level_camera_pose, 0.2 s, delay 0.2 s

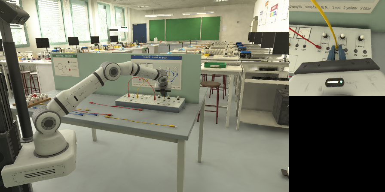R 137 435 1454, 14 76 63, 98 0 -21, 11. Base. Camera 525, -1 29 96, 100 3 0
R534609614514576563598500479011 B500500500

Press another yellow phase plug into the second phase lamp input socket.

R534611614514576563598500479000
